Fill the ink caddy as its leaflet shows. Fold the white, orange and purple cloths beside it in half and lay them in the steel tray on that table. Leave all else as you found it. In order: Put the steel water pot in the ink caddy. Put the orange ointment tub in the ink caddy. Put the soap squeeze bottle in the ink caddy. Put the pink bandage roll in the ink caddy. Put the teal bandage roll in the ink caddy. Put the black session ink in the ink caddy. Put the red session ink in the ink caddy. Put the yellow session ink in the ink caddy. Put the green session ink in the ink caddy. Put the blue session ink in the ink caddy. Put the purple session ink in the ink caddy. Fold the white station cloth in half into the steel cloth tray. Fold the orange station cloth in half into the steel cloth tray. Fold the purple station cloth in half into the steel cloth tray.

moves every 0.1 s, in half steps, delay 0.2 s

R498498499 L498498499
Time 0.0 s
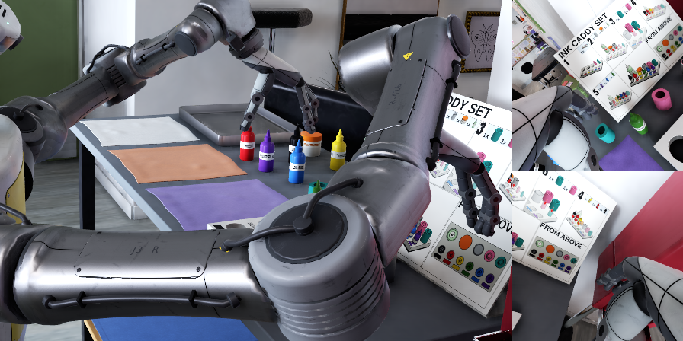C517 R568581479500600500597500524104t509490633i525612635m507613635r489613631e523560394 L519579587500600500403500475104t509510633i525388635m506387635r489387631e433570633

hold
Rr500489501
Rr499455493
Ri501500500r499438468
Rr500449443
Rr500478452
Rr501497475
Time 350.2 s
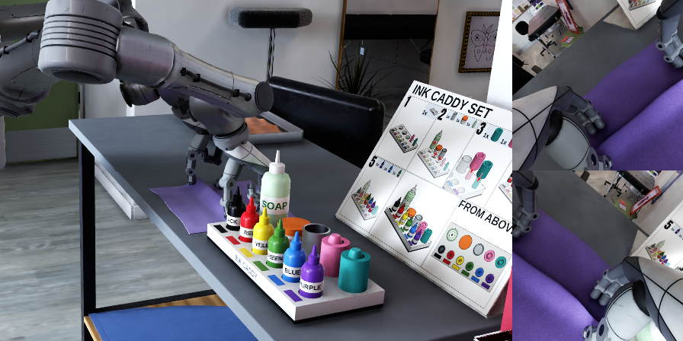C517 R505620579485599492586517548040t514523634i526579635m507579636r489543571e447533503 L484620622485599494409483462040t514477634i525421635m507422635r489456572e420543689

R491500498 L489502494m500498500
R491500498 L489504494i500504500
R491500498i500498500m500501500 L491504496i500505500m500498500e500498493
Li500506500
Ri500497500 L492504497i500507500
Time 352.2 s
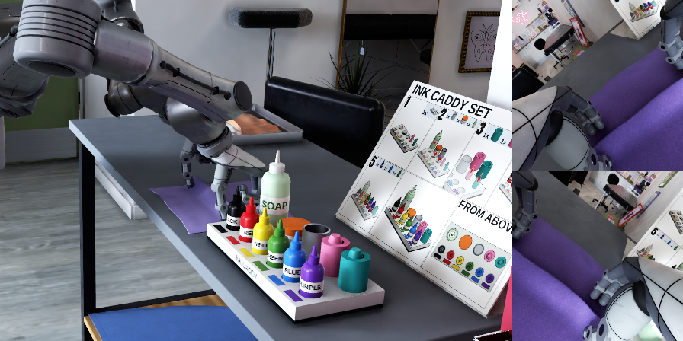C517 R503620578501600500588499547039t514523634i526579635m507578635r489543571e440530500 L484620621500600500408500461040t514477634i525421635m507422635r489456572e420541687

hold
hold
R499496502t500501500i500499500m500499500 L500498503t500499500m500501500
R500496503t501505500i500495500m500496500 L502498504t501495500i500504500m500504500
Lm500504500
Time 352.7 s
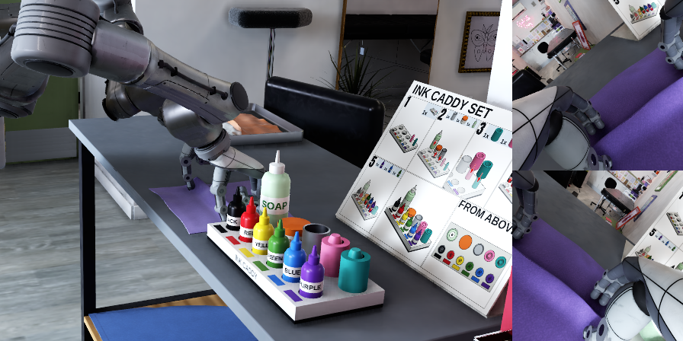C517 R503621578502600501588498547039t514523634i526579635m507578635r489543571e440530500 L484621621502600501408502461040t514477634i525421635m507422635r489456572e420541687

R499498502t501504500i500495500m500496500 Lt501496500i500504500m500504500
Rt501503500i500495500m500496500 Lt501496500i500504500m500504500
Rt501503500i500495500m500496500 Li500504500m500504500
Rt501503500i500495500m500496500 Lt501497500i500504500m500504500
Rt501504500i500495500m500496500 Lt501497500i500504500m500504500
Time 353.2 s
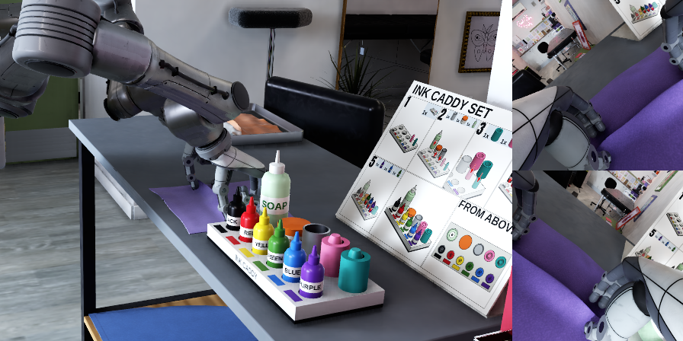C517 R503620578502600501588498547026t515529634i526571635m506572635r489543571e440530500 L484621621502600501408502461027t515471634i525427635m507428635r489456572e420541687

Ri500495500m500496500 Lt501497500i500504500m500504500
Rt501503500i500495500m500496500 Lt501497500i500504500m500504500
Rt501504500i500494500m500496500 Lt501496500i500504500m500504500
Ri500494500m500496500 Li500504500m500504500
Rt501504500i500494499m500496500 Lt501496500i500504500m500505500
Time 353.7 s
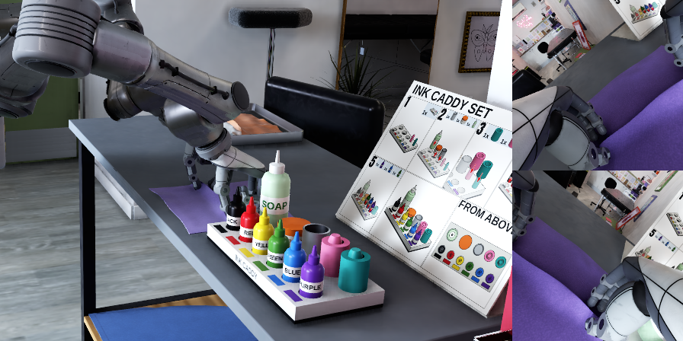C517 R503620578502600501588498547014t516534634i526563636m506565635r489543571e440530500 L484621621502600501408502461017t516467634i525434635m507434635r489456572e420541687

Rt501504500i500494499m500496500 Lt501496500i500505500m500505500
Ri500495500m500496500 Li500505500m500505500
Rt501504500i500496500m500495500 Lt501496500i500505500m500505500
Rt501504500i499496499m500495500 Li500505500m500505500
Rt501505500m500495500 Lt501496500i500505500m500505500
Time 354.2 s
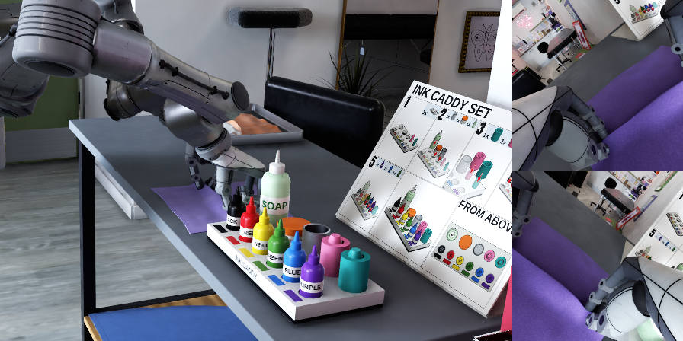C517 R503620578502600501588498547002t517539634i526555636m506559635r489543571e440530500 L484621621502600501408502461004t517461634i525441635m507442635r489456572e420541687

Rt501506500m500495500 Lt501495500i500506499m500506500
Rt501505499m500498499 Lt501494500
Rt502513496i498493498m500495497r500500498 Lt501493498m500504498r500500499
Rt502521492i496489496m499491495r500500497 Lt502484495i498508497m499508495r500500497
Rt503523491i496488495m499490495r500500497 Lt503476491i496511495m498512493
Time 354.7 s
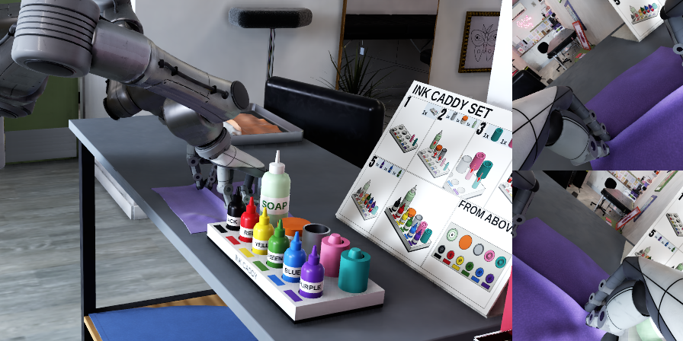C517 R503620578502600501588498547000t517540635i526554636m507554636r489543571e440530500 L484620621502600501408502461000t517461636i526446636m507446637r489456572e420541687

Rt503523491r500500497 Lt503475490i496511495r500500497
Rt503523491r500500497 Lt503476491r500500497
Rt503524491r500500497 Lt503477491r500500497
Rt503524491r500501497 L499500502t503477491r500500497
R499496502t503524491r500501497 L498496503t503477491r500500497
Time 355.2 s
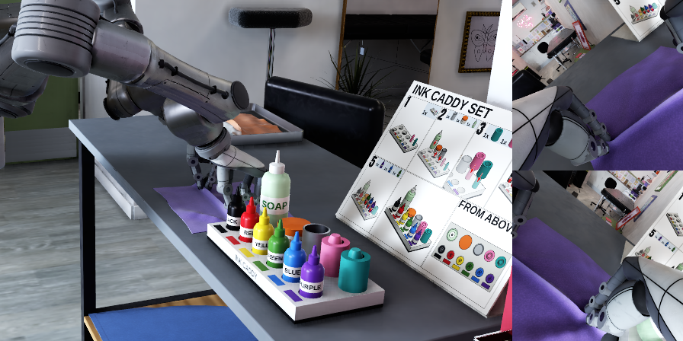C517 R503620578502600501588498547000t517540635i526551635m507552635r489544566e440530500 L484620621502600500408502461000t517459635i526447635m504449635r489456567e420541687

R499490502t503524491r500501497 L498490503t503477491r500499497
R497486500t503524491e496506495 L496486502t503477491r500499497
R498486499t503523491m499491495r500501498 L496486502501500498500t503477492
R497484500501500498500t503523491 L497486500t503477492r500499498
R497486500t503523491r499502499 L497486500t503477491
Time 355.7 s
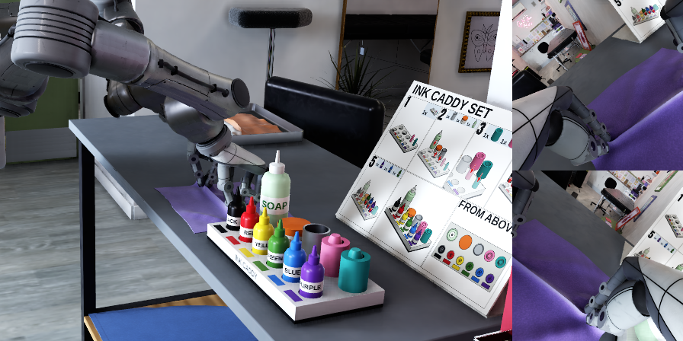C517 R503619579502600501588498547000t517541635i526551634m507552635r489545561e440530500 L484619622502600501408502461000t517459635i526447635m504449635r489455562e420540687

R497486500t503524491 L496486502t502478491r499499499
R497486500t503524491 L496486502t502478491
R497486500500500497500t503524491 L496486502t502478491
R497486500t503524491 L496486502501500498500t502478491
R497486500t503524491 L496486502t502478491
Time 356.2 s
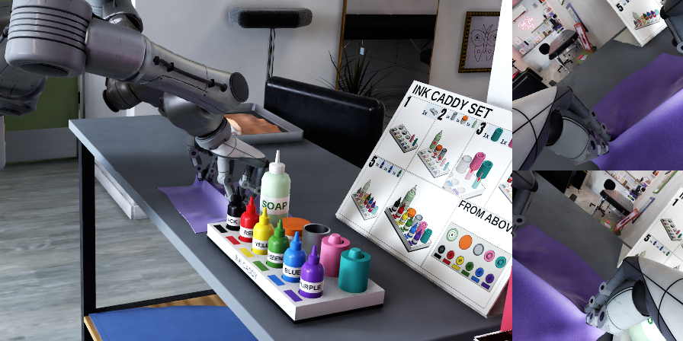C517 R503615579502600501588497547000t517541635i526551635m508552635r488547560e438530499 L484615622502600501408502461000t517458635i527446635m504449635r488454560e419539687

R497486500t503524491 L496488502t502478491
Rt503524491 L499492502t502478491
Rt503524491 Lt502478491
Rt503524491 L497496500t502478491
Rt503524491 Lt502478491
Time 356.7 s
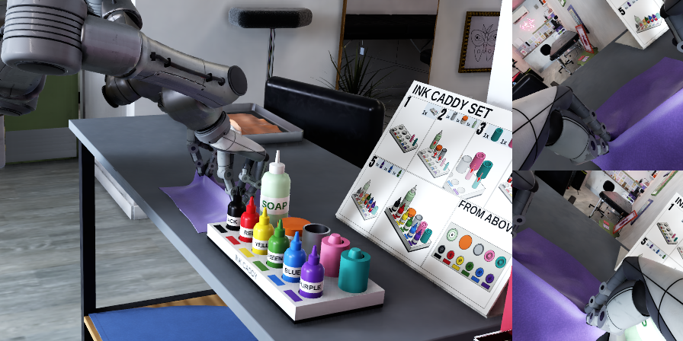C517 R503613579503600501588497547000t517541635i526551635m508552635r488547560e437530498 L484613622503600501408503461000t517458635i527446635m504449635r488454560e419537688

R498496499t503524491 Lt502478491
R497488500501500498500t503524491 L496490502500502497500t502478491e498490496
R497480500t503524491 L496480502t502478491e496484499
R496472502t503524491 L495472504t502478492
R498468503501500498500t503524491 L495468504t502478492
R498466503t503524491 L498468503501500498500t502478491
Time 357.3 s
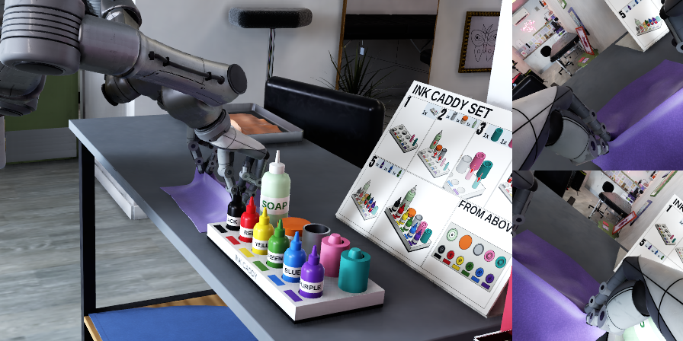C517 R503611579504600502588496547000t517541635i526551635m508552635r488547560e435529498 L484611622504600501408504462000t517458635i527447635m504449635r488454560e418534688

R499466502501500498500t503524491 L498468503t502478491
R499466502500500497500t503524491 L495468504501502498500t502478491
R498466503t503524491 L495466504501502498500t502478491
R495466504501500498500t503524491 L496468505t502478491
R496466505t503524491 L495468506501500498500t502478491
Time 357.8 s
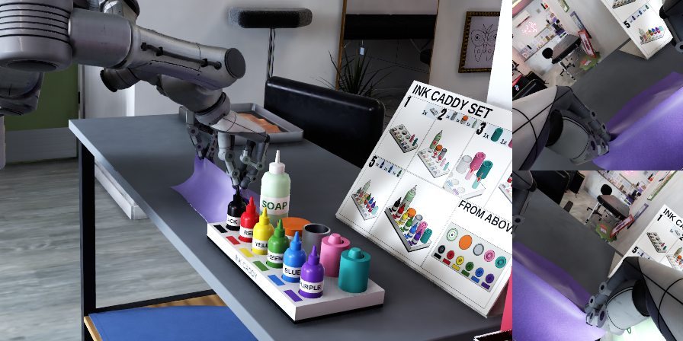C517 R504603580505600502588494547000t517541635i526551635m508552635r488547560e433529497 L484603622505600502407505462000t517458635i527446635m504449635r488454560e416530689

R496468505501500498500t503524491 L495468506t502478491
R497468508t503524491 L494468508502502497500t502478491
R496468509500500497500t503524491 L494468511t502478492
R497468510500500497500t503524491 L493468512500500497500t502478492e491480506
R496468512502500497500t503524491 L495470514t502478491
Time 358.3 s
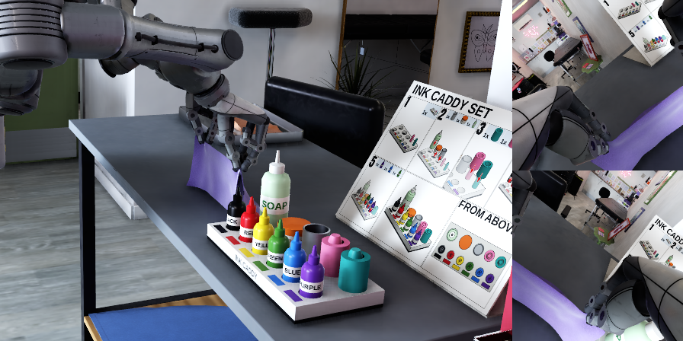C517 R503595581506600503588493547000t517541635i526551635m508552635r488547560e431528496 L483595624507600503407508463000t517458635i527446635m504449635r488454560e414525691

R496468512t503524491 L495470514501500498500t502478491
R496468512t503524491 L495470514t502478491
R496470512500500497500t503524491 L495470514501498498500t502478491
R496470512t503524491 L495470514t502478491
R496470512501498498500t503524491 L495470514501500498500t502478491
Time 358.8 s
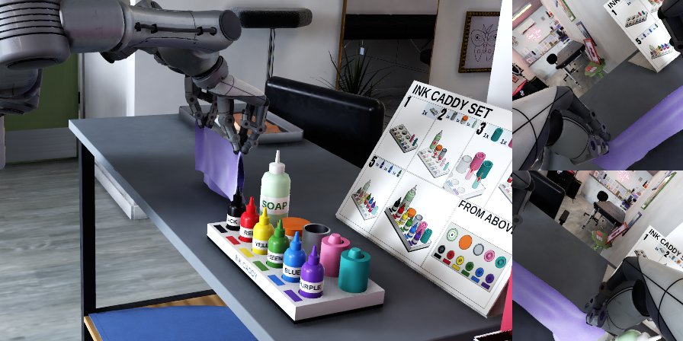C517 R503587584508600504588491546000t517541635i526551635m508552635r488547560e432528497 L483587627508600503408509463000t517458635i527446635m504449635r488454560e411521694

R497474510501498498500t503524491 L494476511501500498500t502478491
R497482508t503524491 L495484506t502478491
Rt503524491 Lt502478491
Rt503524491 Lt502478492
Rt503524491 Lt502478492
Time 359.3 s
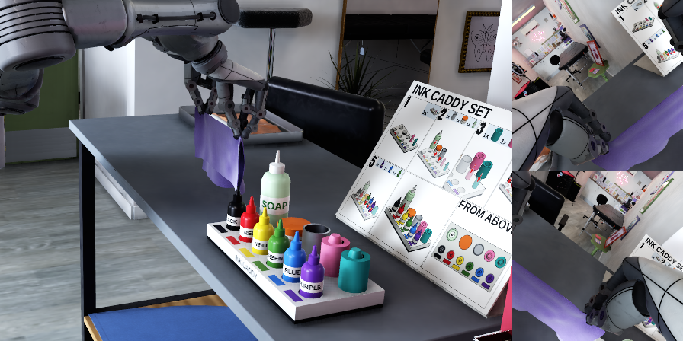C517 R502582587509599505588490547000t517541635i526551635m508552635r488547560e433528497 L482582629509599504408510462000t517458635i527446635m504449635r488454560e410518695

Rt503524491 Lt502478491
Rt503524491 Lt502478491
Rt503524491 Lt502478491
R496496505t503524491 L497498508t502478491
R496496515t503524491 L495498516t502478491
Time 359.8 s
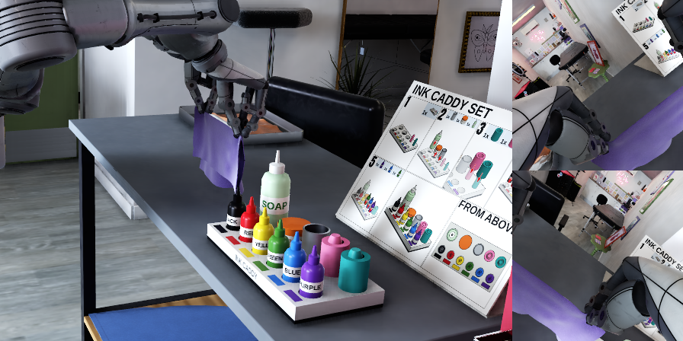C517 R502582587509599505588490547000t517541635i526551635m508552635r488547560e433528497 L482582629509599504408510462000t517458635i527446635m504449635r488454560e410518695

R494496528t503524491 L491498531501500498500t502478491
R491496541501500498500t503524491 L490496543t502478491
R490494553t503524491 L490496553500500497500t502478491e481494541
R489494557500500497500t503524491 L488494559t502478491
R490494560t503524491 L489494562501500498500t502478492
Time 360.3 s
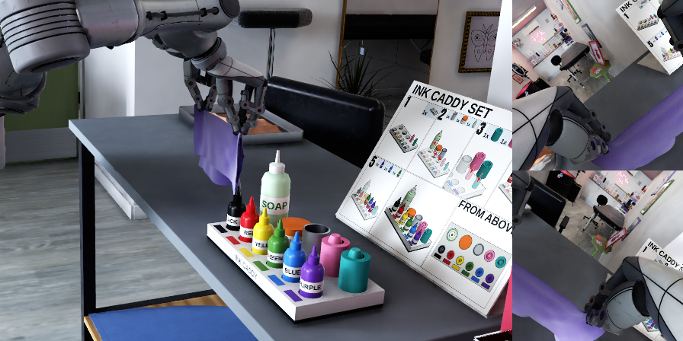C517 R502581592509599505588489547000t517541635i526551635m508552635r488547560e437529499 L482581635510599504408511462000t517458635i527446635m504449635r488454560e408518700

R490494560t503524491 L489496562t502478492
R488494559501500498500t503524491 L489496562501500498500t502478491
R488494559t503524491 L489494562t502478491
R488492559501500496500t503524491 L487494560t502478491
R488494559t503524491 L487494560501500498500t502478491
